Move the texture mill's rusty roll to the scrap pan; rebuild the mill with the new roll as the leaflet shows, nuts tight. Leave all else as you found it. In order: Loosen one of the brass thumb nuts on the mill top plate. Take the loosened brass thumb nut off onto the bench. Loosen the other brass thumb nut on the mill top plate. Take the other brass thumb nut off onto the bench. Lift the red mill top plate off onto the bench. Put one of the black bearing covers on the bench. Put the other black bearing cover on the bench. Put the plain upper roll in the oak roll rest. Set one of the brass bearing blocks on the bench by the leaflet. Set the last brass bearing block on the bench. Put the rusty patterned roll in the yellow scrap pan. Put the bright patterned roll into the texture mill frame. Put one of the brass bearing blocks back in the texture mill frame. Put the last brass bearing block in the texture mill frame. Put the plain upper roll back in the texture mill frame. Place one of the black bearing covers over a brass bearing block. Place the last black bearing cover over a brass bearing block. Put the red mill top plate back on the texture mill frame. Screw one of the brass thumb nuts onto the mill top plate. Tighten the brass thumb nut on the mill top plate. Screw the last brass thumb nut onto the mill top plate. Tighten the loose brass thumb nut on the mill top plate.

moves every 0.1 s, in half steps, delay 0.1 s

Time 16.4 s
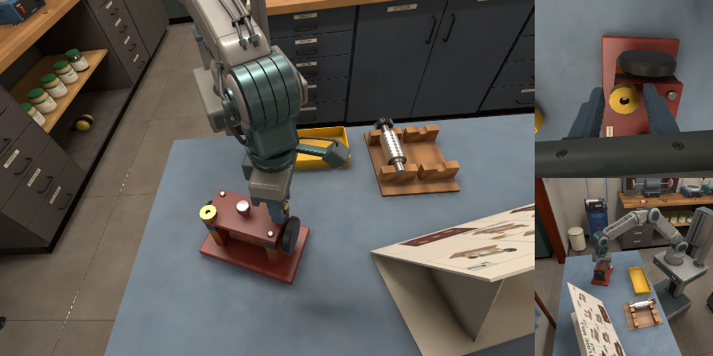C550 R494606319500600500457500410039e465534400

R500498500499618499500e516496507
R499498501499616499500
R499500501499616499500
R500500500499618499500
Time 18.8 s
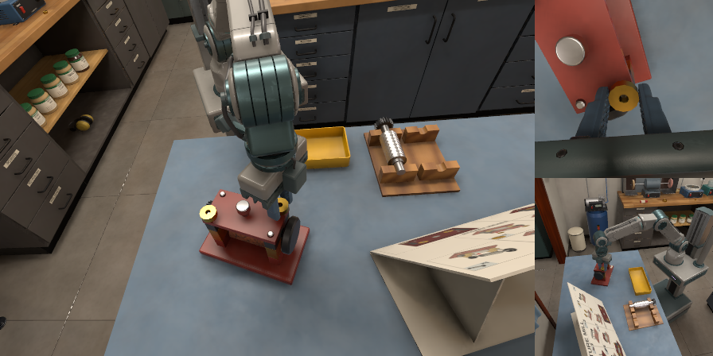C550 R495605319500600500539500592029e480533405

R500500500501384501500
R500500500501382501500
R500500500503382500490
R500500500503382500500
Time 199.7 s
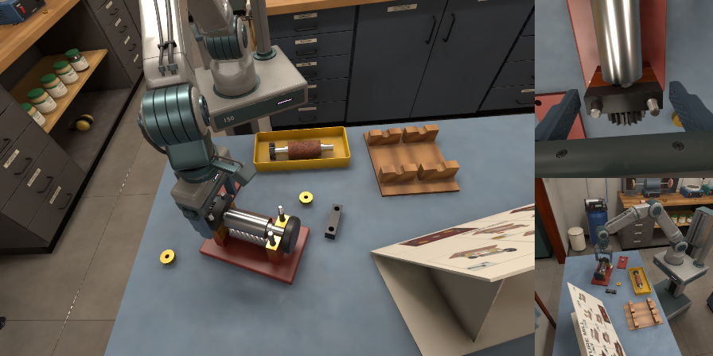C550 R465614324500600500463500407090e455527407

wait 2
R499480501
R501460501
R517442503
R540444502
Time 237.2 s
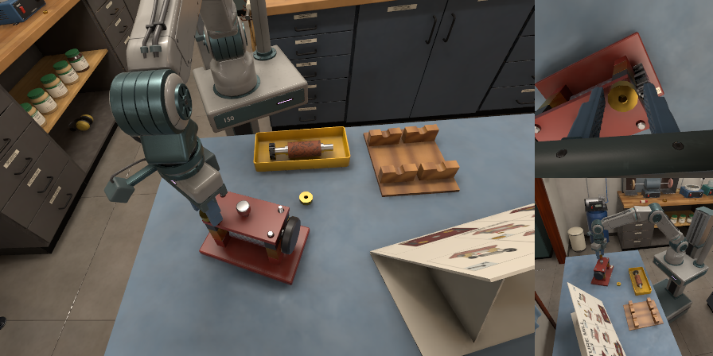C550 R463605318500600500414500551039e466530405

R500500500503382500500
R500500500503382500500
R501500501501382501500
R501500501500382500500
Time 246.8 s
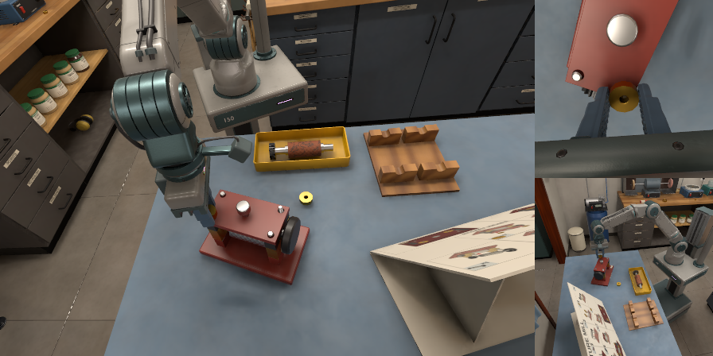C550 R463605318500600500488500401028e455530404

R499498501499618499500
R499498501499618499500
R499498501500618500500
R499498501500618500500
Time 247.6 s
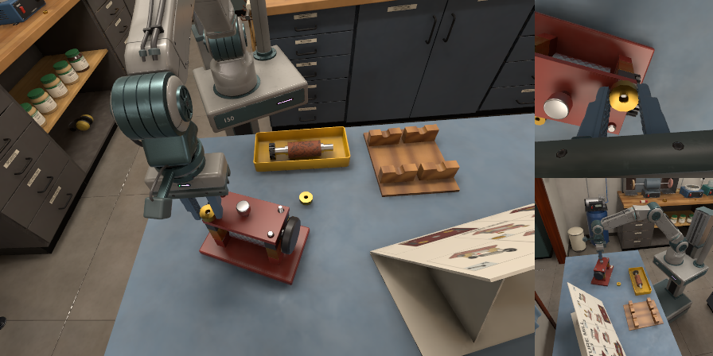C550 R463605318500600501402500520027e465530404

R499498501497618500500
R499498501499616499500
R499498501499616499500
R499498501499618499500
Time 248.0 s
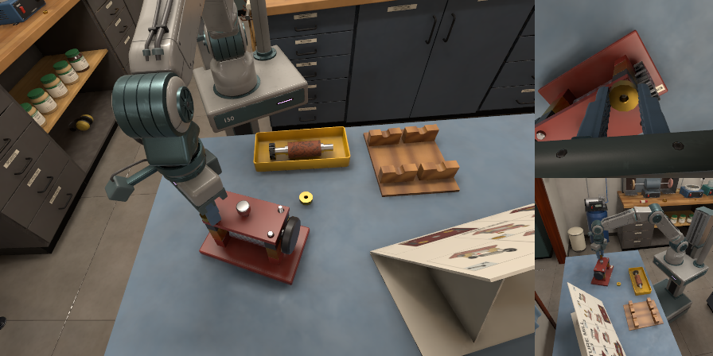C550 R463605318500600500448500585027e470530404

R499498501499618499500
R497498500499618499500
R497498500497618500500
R496498501497618500500
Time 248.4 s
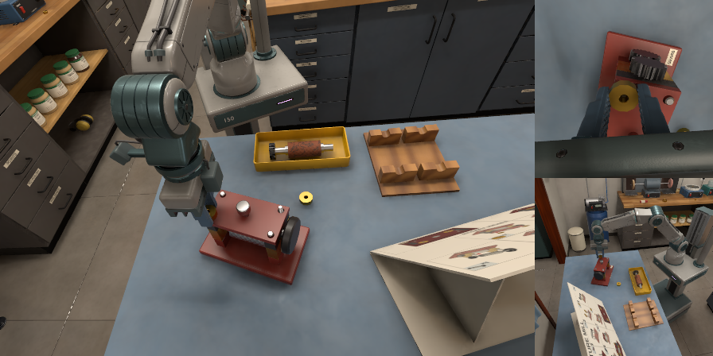C550 R463606318501600501527499596027e475532404

R496498501499618501500
R497498503499610501500
R497496503499572501500
R497496503499530501500
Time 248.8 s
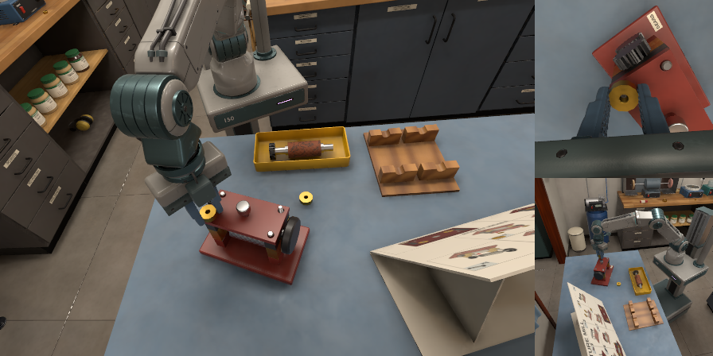C550 R463606318501600500587499549027e479534404

hold
hold
R499498501500500500500
hold
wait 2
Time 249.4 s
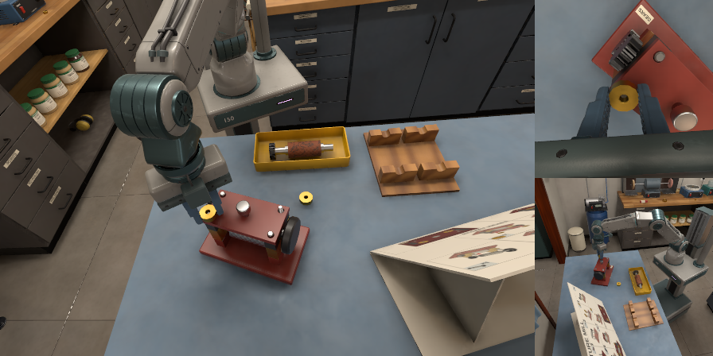C550 R463606318501600500590499543027e479534403

R500500500500500500500
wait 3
R499500501500492500512
R499498501501452501500
R497498503501410501500
R499498501500386500500
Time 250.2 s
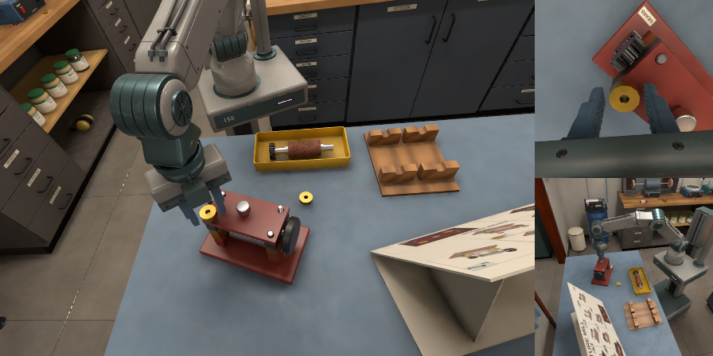C550 R463606318500600501579500561039e477533404

R497498500500382500500
R500500500501382501500
R501500499501382501500
R500500500500382500500
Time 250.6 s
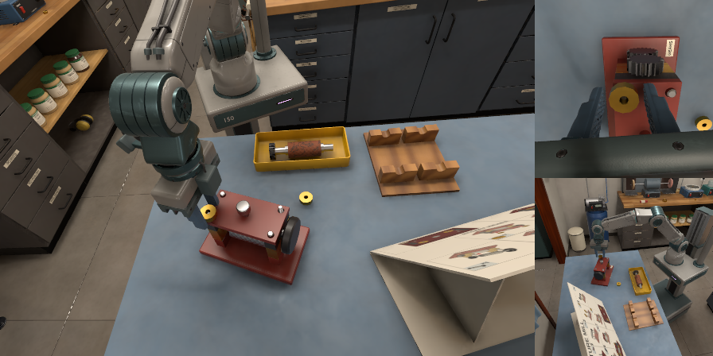C550 R463605318500600500510500600039e472531404

R500498500500382500500
R500500500501382501500
R501502499501382501500
R500500500501384501500
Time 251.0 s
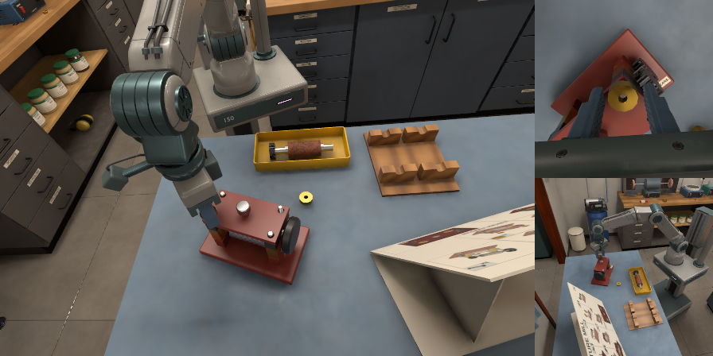C550 R463605318500600500433500574039e467530404

R499500501501384501500
R501500501501382501500
R500500500503382500500
R500500500503382500500
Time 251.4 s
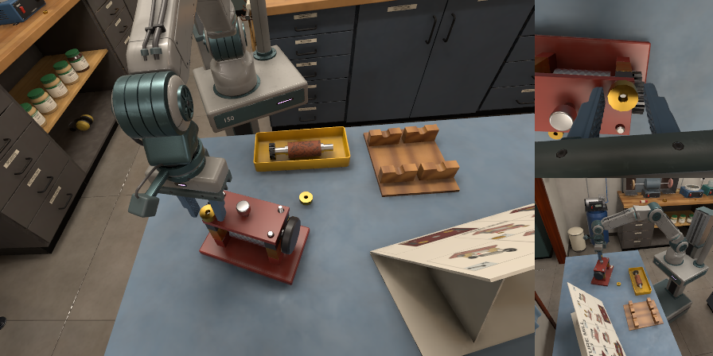C550 R463605318500600500400500501039e462530404

R500500500500382500500
R500500500500382500500
R500498500501384501500
R500500500501384501500
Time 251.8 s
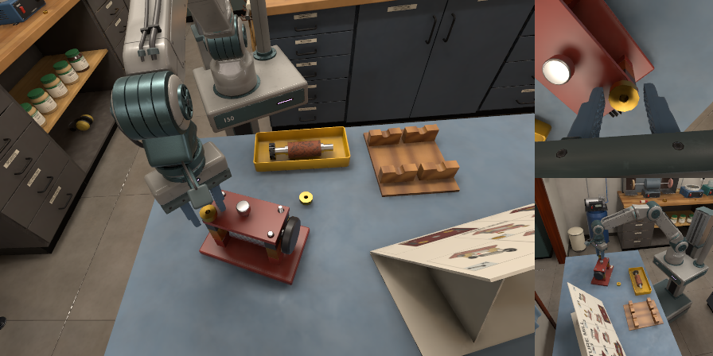C550 R463605318500600500431500428039e457530404

R501500499500382500500
R500500500500382500500
R500502500501382501500
R501502501501382501500
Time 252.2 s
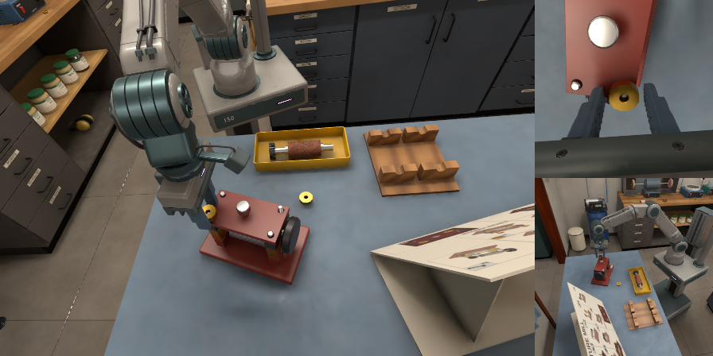C550 R463605318500600500506500400039e452530404

R501500501501382501500
R500500500500382500500
R500500500500390500500
R500500500500428500500
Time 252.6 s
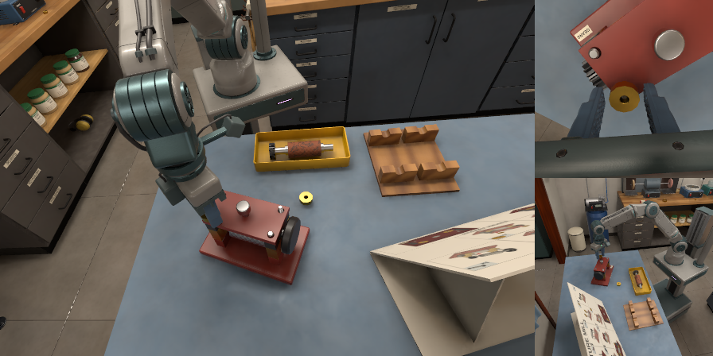C550 R463605318500600500578500437039e447531403

hold
hold
hold
R500500500500546500481
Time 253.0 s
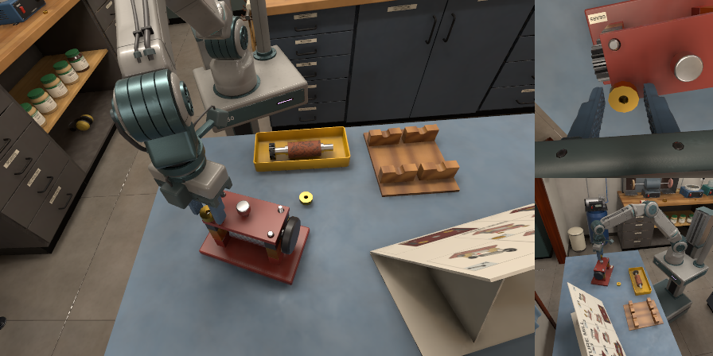C550 R463605318500600500589500455039e446531403

R500500500500592500500
R500500500500616500500
R500500500500616500500
R499500501499618499500
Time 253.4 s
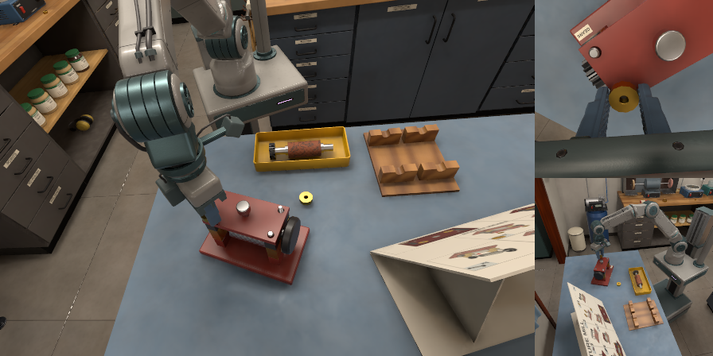C550 R463605318500600500548500412028e451531403

R499498501499618499500
R499498501499618499500
R499498501500618500500
R499498501499618501500
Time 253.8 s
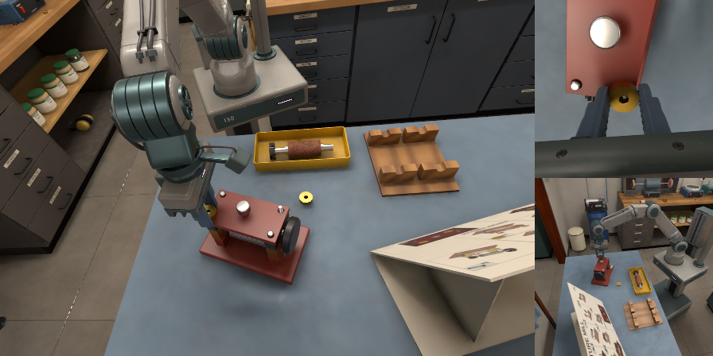C550 R463605318501600500468501405028e456530404

R499498501499616501500
R499498501500616500500
R499498501500618500500
R499498501500618500500
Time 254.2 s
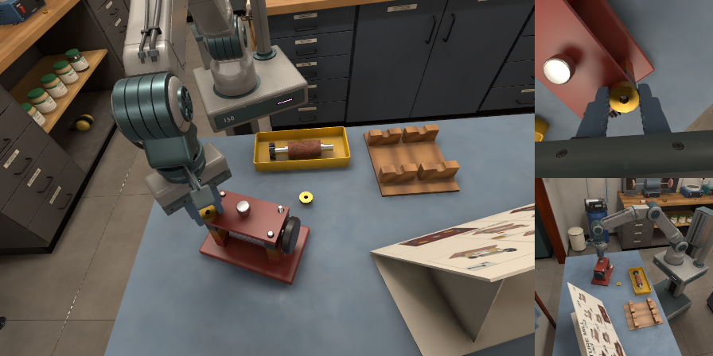C550 R463606318500600501409501458028e461530404

R499498501499618501500
R499498501497618500500
R499498501497618500500
R499498501499616499500
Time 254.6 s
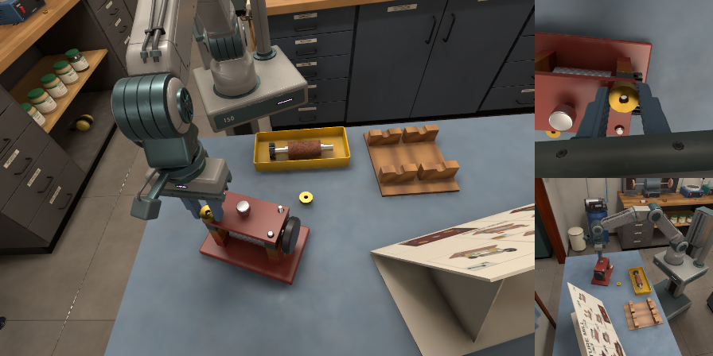C550 R463606318500600500408500539028e466530404

R499498501499616499500
R499498501499618499500
R499498501499618499500
R499498501499618499500
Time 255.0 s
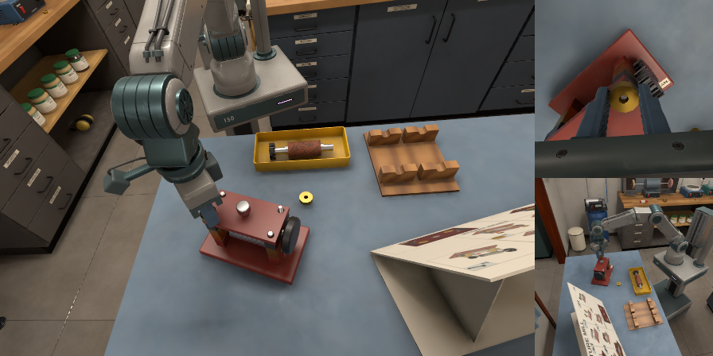C550 R463606318500600500466500594028e471531404

R499498501499614501500
R499496501499596501500
R499496501499574501500
R499496501497550500500
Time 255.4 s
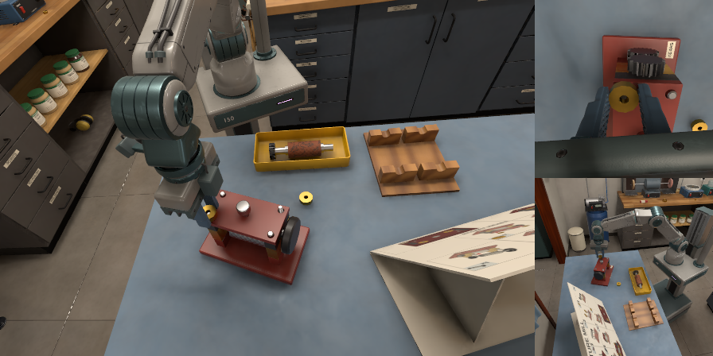C550 R463606318500600501537499593028e475532404

R499496501497534500500
R499496501499520501500
R499496501500512500500
hold
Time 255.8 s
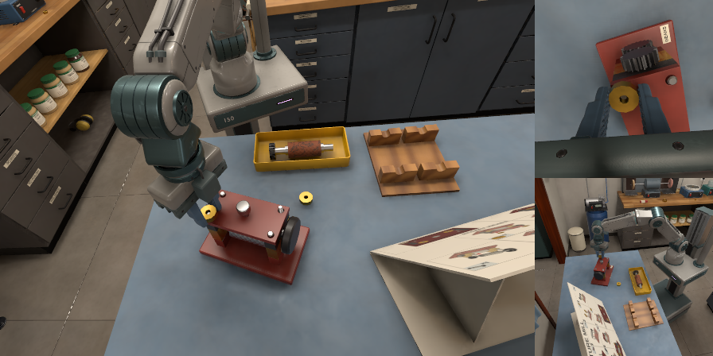C550 R463606318500600500556500583028e476532404

R499496501500502500500
hold
hold
R499496501500518500500
R499496501500536500500
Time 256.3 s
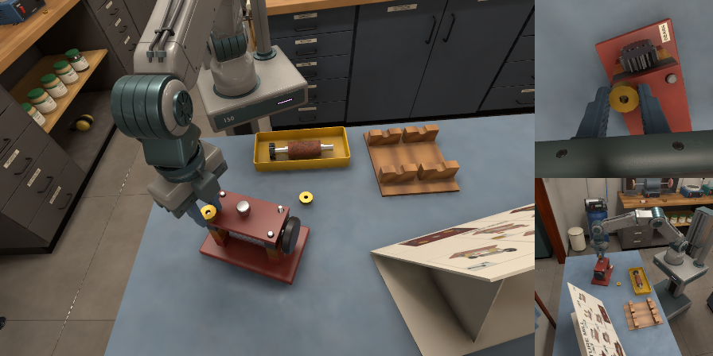C550 R463606318501600500558499581028e476532404

R499496501500552500500
R499496501500558500500
R499496501499548501500
R497496500499534501500
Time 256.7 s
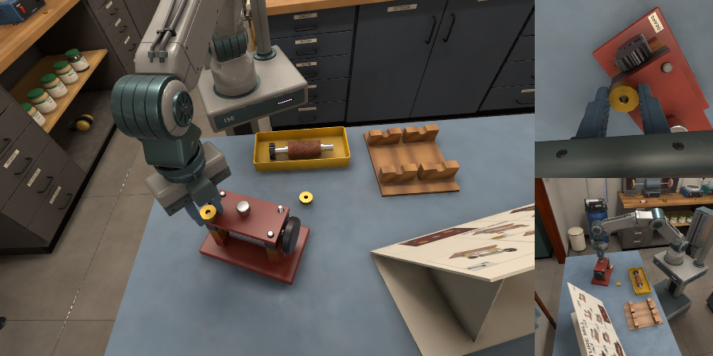C550 R463606318500600500583499556028e479533404

R497496500500522500500
R497496500500514500500
hold
R499496501499504501500
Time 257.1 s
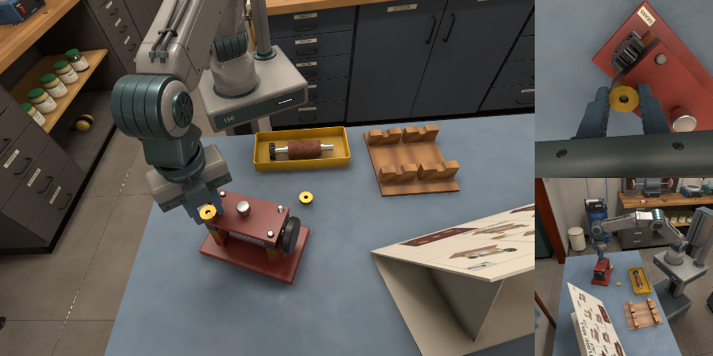C550 R463606318500600501589499545028e479534403

hold
hold
R497496500500502500522
hold
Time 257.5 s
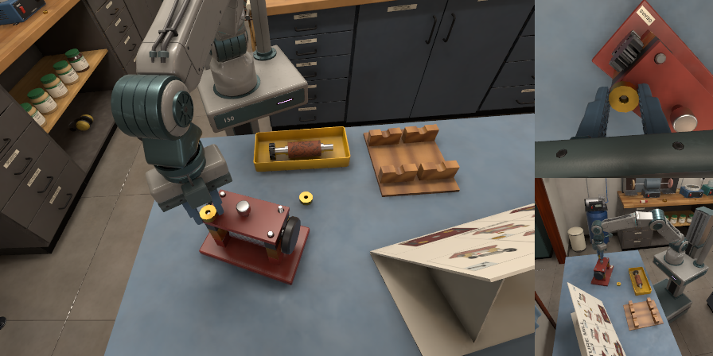C550 R463606318500600500589500545028e479534404

hold
hold
hold
hold
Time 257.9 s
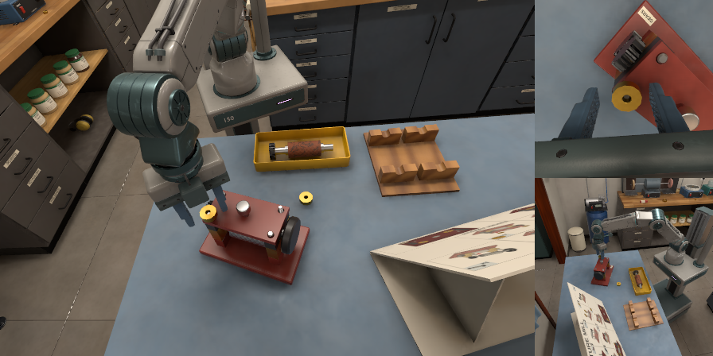C550 R463605318500600500590500544050e479534404

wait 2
R501500501
hold
R501500501
hold
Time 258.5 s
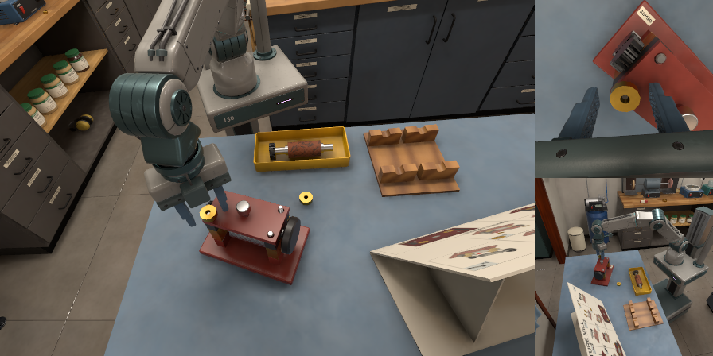C550 R463606318500600500590500544050e479533404

hold
R501474501
R504448501500494500500
R517438508500470500500
R530452518501444501500
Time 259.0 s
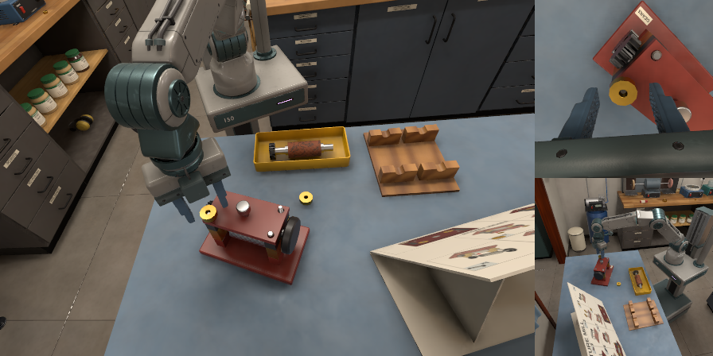C550 R464599318500600500588500547050e478531405

R543472522501428501500
R543486522500424500500
R543498522500422500500
R541504524500422500500
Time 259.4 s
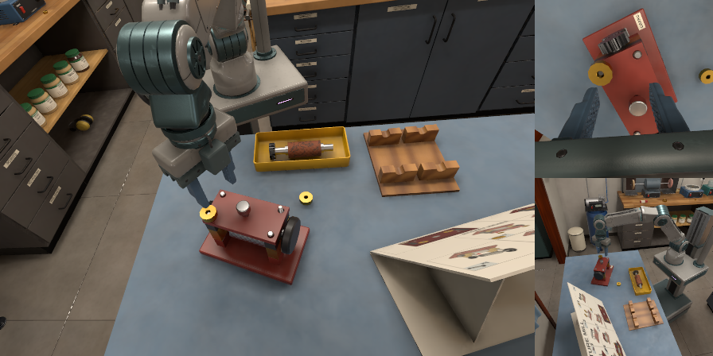C550 R472594323500600500555500583050e479527411

R544506524501422501500
R543508525503424500500
R543510522503424500500
R541512524500424500500
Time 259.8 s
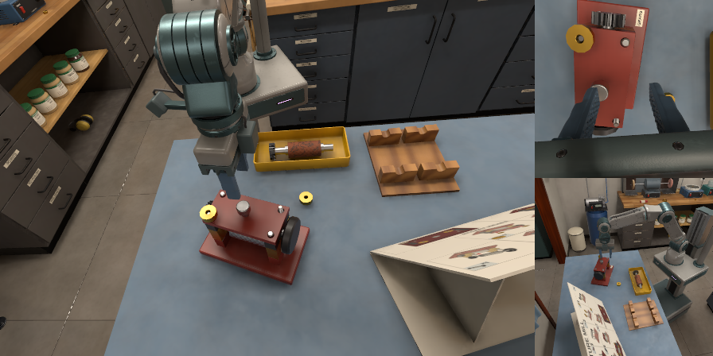C550 R480595327500600500504500600050e479524415

R543512522500422500500
R543512525500422500500
R543512522500424500500
R541514524500424500500
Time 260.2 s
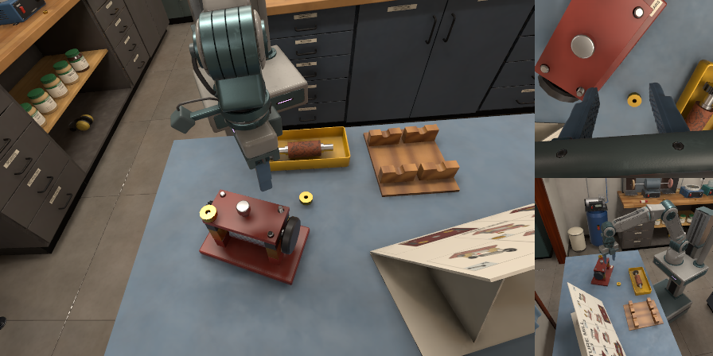C550 R489598332500600500451500587050e479521419

R543516525501424501500
R541522524501424501500
R543528522503424500500
R543534522501424499500
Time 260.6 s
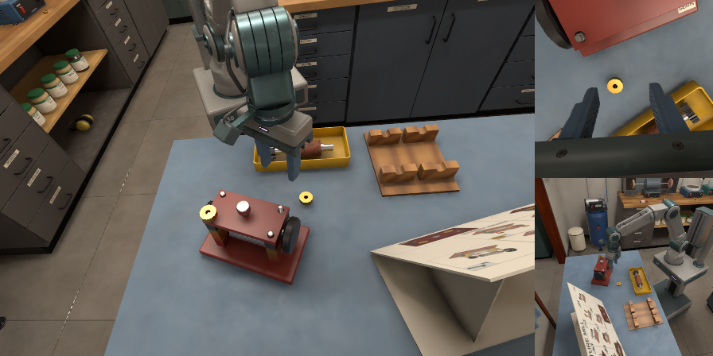C550 R497602337500600500413500550050e479520420

R541550524500424500500
R538564521500430500500
R530578515500448500500
R518584510500466500500
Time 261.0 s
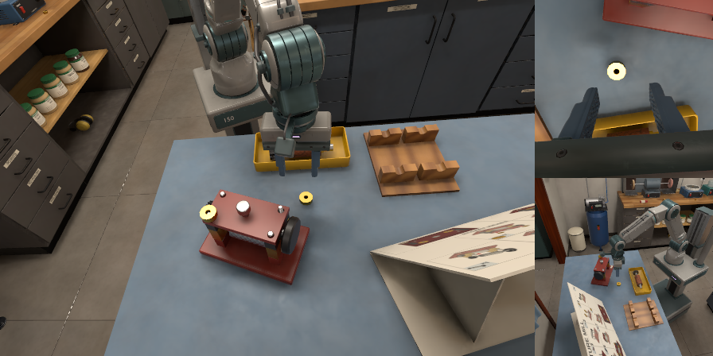C550 R506612341500600500400500502050e480522418

R510578507500482500500
R503564503
R500538500
hold
